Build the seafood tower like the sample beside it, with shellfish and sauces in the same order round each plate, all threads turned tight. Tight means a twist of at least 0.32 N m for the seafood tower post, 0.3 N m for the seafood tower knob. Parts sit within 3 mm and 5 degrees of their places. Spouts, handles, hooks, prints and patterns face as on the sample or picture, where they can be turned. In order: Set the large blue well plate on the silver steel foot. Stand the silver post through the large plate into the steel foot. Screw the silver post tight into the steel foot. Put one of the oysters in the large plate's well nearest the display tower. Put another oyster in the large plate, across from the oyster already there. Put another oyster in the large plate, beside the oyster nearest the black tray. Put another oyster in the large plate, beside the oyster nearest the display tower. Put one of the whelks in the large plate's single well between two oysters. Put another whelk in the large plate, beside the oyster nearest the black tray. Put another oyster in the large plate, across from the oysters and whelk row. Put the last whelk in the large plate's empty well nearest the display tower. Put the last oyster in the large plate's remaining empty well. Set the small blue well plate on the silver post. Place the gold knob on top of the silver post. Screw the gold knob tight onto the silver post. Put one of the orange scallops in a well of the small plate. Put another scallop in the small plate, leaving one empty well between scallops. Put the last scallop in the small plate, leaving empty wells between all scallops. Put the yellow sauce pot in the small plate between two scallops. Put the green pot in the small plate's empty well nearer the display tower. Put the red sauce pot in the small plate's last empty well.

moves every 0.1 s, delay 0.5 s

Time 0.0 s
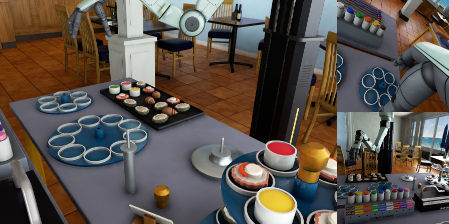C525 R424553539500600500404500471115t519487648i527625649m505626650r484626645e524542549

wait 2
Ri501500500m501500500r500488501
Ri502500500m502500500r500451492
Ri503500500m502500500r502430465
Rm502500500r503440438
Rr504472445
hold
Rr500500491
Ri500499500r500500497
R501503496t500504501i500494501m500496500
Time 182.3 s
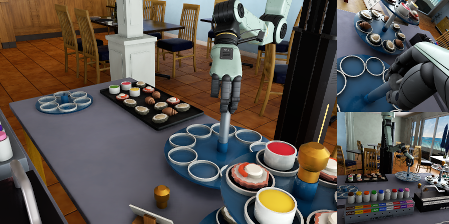C525 R542581433500600500483500401017t513536648i532571649m508574649r487549570e596544527

hold
Rt514532489i497485494m499483492
Rt506514497i498494498m500493497
Rt500499500i500501500m500499500
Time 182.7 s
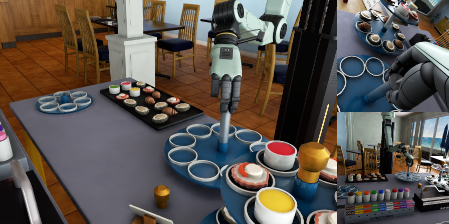C525 R542581433500600500483500402017t513536648i532571649m508574650r486552567e596544528

Rm500501500
Ri500501500
Rt501500500i500501500m500501500
Rt501499500i500503500m500502500
Rt502495500i500508500m500506500r500499502
Rt505492500i500512500m500509499r500497507
Rt505495500i499509500m500506499r500497508
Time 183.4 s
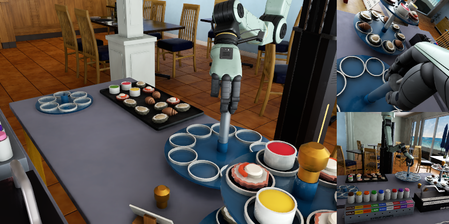C525 R542581433500600500483500402021t512534648i532573650m508575650r486552567e596544528

Rt504499500i499504500m500503500r500498508
Rt502501501r500499505
Rm500500501r500500504
Ri500499500
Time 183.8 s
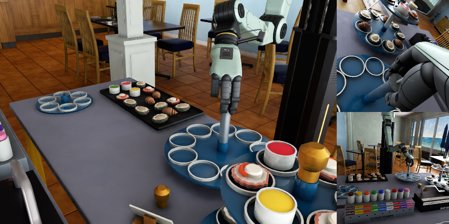C525 R542581433500600500482500402026t513532648i532576650m508578650r486552568e596544528

hold
Rt501500500
hold
Rt501499500i500501501
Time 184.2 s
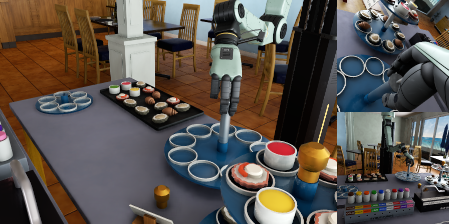C525 R542581433500600500482500402037t518528648i531585650m508585650r487548578e596544528

R499499500t500496500i500505501m500504500
R499498499500501501500t500492500i500508500m500507500
R499498499t500490500i500510500m500510500
R500498500t500489500i500510500m500511500
R500497501i500508500
R500497500
R500494500
R500488500
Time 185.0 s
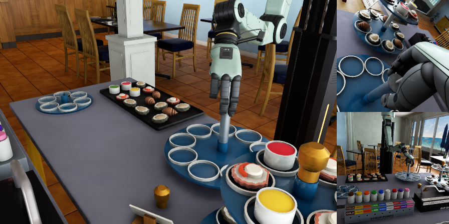C525 R542581433499600500481500402044t519525649i531588650m508588650r487549580e596544527

R500480500
R500473500
R500467500
R500464500
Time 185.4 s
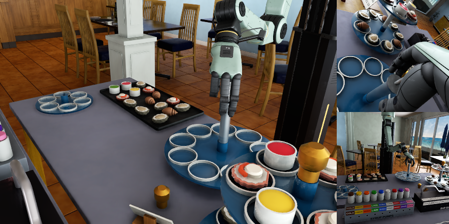C525 R542580433499600500481500402065t519514649i531599650m508598650r487549580e596544527

R500469503
R498477508501498499500
R495485520501496499500
R491490532500495500500
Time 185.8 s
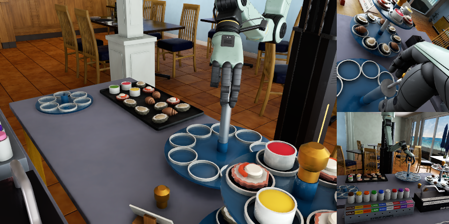C525 R542573433499600500481500402066t519514649i531599650m508599650r487549580e595543526

R489498541500494500500
R488505545501493500500
R488515547501492499500
R487521546501492499500
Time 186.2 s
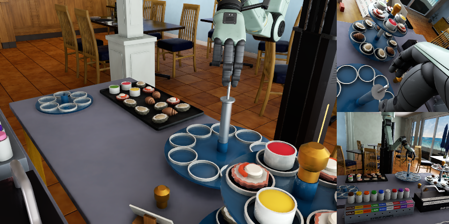C525 R542558434499600500482500402066t519514649i531599650m508599650r487549580e592541523

R487525545501493500500
R488527544500493500500
R488529543500493500500
R488530542501493500500
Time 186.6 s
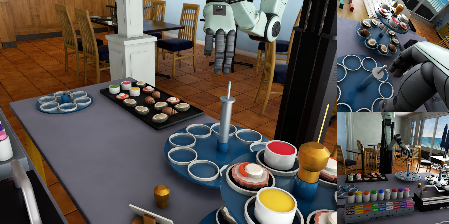C525 R537556451498600500491500400066t519514649i531599650m508599650r487549580e591543530

R488530542501493500500
R489530541501494500500
R489531541501494500500
R489532541501493500500
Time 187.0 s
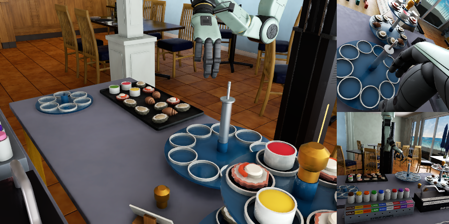C525 R531567472499600500503500400066t519514649i531599650m508599650r487549580e593547541

R489531540501493500500
R488531540501494500500
R488531540501494500500
R489531540501494501500
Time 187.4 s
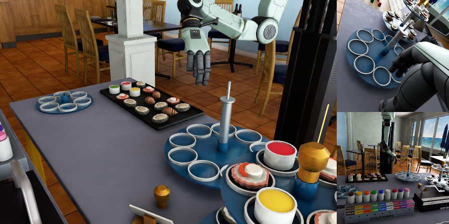C525 R526580490499600499513500401066t519514649i531599650m508599650r487549580e595548548

R490530536501494501500
R492528530501495500500
R494523521501497500500
R496516511501498501500
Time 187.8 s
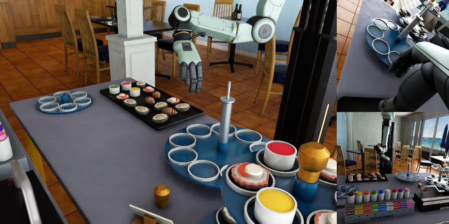C525 R521595509500600499524499403066t519514649i531599650m508599650r487549580e593548553

R499509504
hold
hold
R500505500500499500500t500503500i500499500m500498500
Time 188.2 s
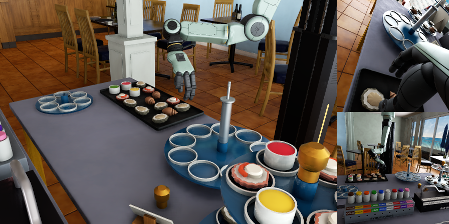C525 R517607523499600499532499405066t519514649i531599650m508599650r487549580e588546556

R500511500500497499500t500507500i500496500m500495500
R500515500i500495500m500495500
R499516500500499500500i500495500m500494500
R500515500t500504500i500495500m500494500
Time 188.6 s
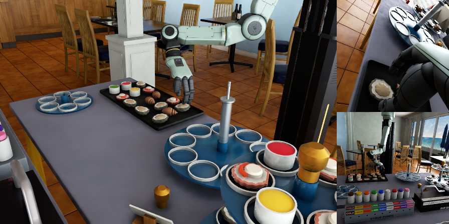C525 R516613528499600500534500406066t519514649i531599650m508599650r487549580e587546557

R500512500t500504500i500495500m500494500
R500507500i500494500m500494500
Rt500504500i500494500m500494500
Rt500500499i500499500m500499500
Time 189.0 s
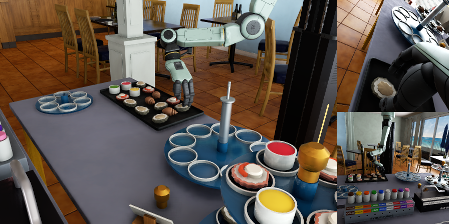C525 R516617528500600500537500407057t519519649i531596650m508595650r487549580e585545557

Rt500505499i500498499m500498499r500500499
Rt501510498i499496499m500497498r500500496
Rt501513498i499495499m500495498
Rr500500496
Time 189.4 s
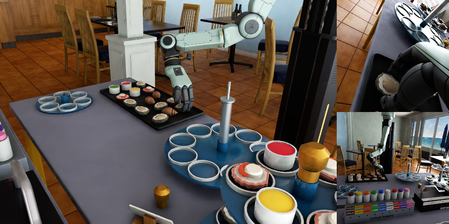C525 R516623528500600500537500407047t519523649i531591650m508588650r487549580e583545557

Ri500494499m500495499r500500497
Rr500500497
Rr500501497
Rr500501497
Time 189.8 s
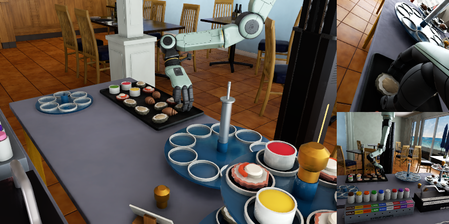C525 R516623528500600500537500407046t519523649i531589650m508586650r487549578e583545557

hold
R500499500r500501497
R501493500
R502486498
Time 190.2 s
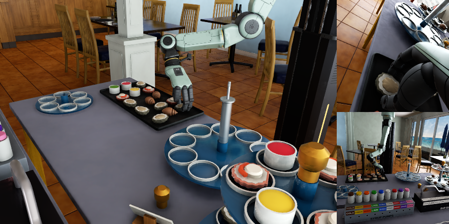C525 R516623528500600500537500407045t519524648i531589650m508586650r487549573e583545557

R507483490500503500500r500501498
R514484481500506500500
R522485472500508500500
R528487464500511500500
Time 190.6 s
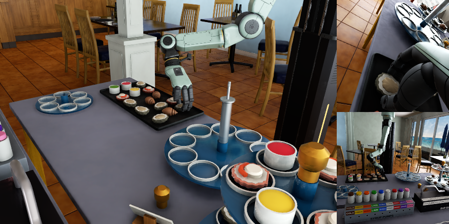C525 R516622528500600500537500407045t519524648i531589650m508586650r487550570e583545557

R532490459500513500500
R533492458499513500500
R533492458499513500500
R532492458499514500500
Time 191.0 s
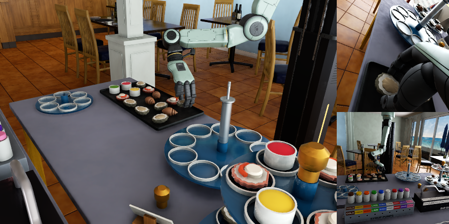C525 R519616523499600500532500405045t519524648i531589650m508586650r486551567e590547556

R532492457499514500500
R533493457499513500500
R532493458498513500500
R530493459498513500500
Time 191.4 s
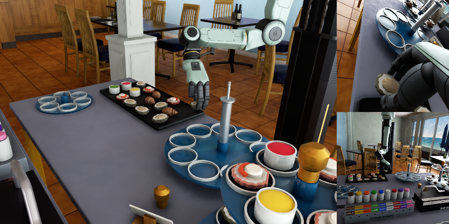C525 R533611506499600501514501401045t519524648i531589650m508586650r486551567e607551554

R529493459499513500500
R527494458499513500500
R524494456499513500500
R523495454499513500500
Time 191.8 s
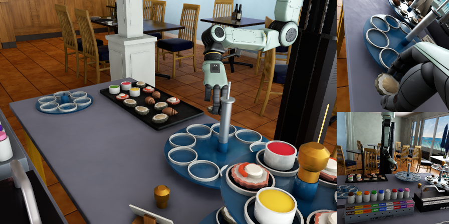C525 R547607487499600501493501400045t519524648i531589650m508586650r486551567e620552557

R520495452499513500500
R516496449499513500500
R510498447499513500500
R502500447499513500500
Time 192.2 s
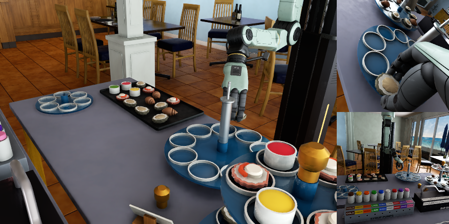C525 R560604469499600501473501404045t519524648i531589650m508586650r486551567e624552560

R495502447499512500500
R489504449499511500500
R487507455499510500500
R489509464499508500500
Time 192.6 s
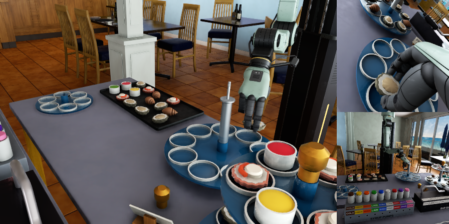C525 R569602447499600501454500411045t519524648i531589650m508586650r486551567e619552552

R492510477499505500500
R495511489
R498508497499501500500
R499503500
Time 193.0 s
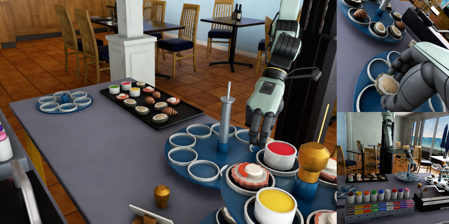C525 R568603424500600501438500421045t519524648i531589650m508586650r486551567e612548531

hold
hold
hold
hold
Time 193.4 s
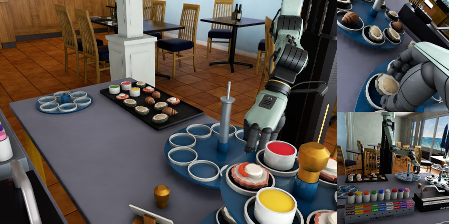C525 R564608412500600500432500427045t519524648i531589650m508586650r486551567e609544519

R499500501
hold
R499500500
hold
R500500500
hold
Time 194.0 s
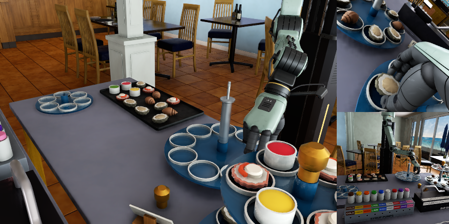C525 R564609412500600500432500427045t519524648i531589650m508586650r486551567e609543519

R501501501
R502502501500501500500
R503503501
R502504501501501500500
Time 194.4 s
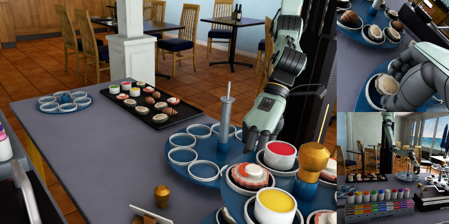C525 R564609412500600500432500427045t519524648i531589650m508586650r486551567e609543519

R501504501
hold
R500500500
hold
hold
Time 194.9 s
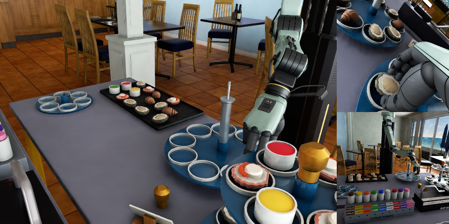C525 R564610412500600500431500428045t519524648i531589650m508586650r486551567e609544519

R500500500t501505500i500497500m500498500
R500501500500501500500t500499500i500501500m500500501
R500502500m500501500
Ri500501500
Rt500499500i500501500m500501499
R500499500i500502500m500502500
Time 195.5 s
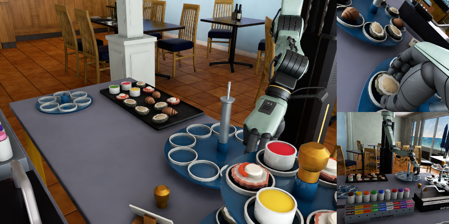C525 R565611412500600500430500428045t519524648i531589650m508586650r486551567e609543518

R500495500t500495500i500505500m500506500r500499501
R500489500t500492500i500508500m500510500r500498506
R501485504500501500500t500492500i500508500m500510500r500498509
R503483511500502500500i500504500r500498509
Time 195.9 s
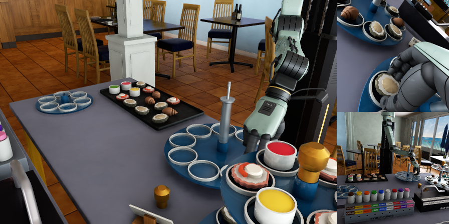C525 R565612412500600500430500429048t519522649i531590650m508587650r486551567e609543518

R507485522500504500500r500499506
R510488533500507500500r500500504
R513492542500509500500r500500502
R515494547500510500500
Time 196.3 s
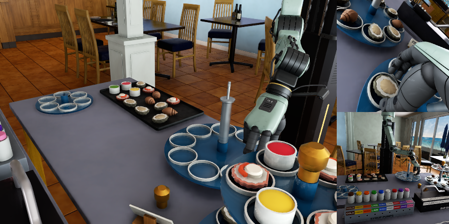C525 R565609412500600500430500429057t519518649i531595650m508593650r487550569e609543518

R512496550501511500500
R509498551501512499500
R501499551501514499500
R490501549501516500500
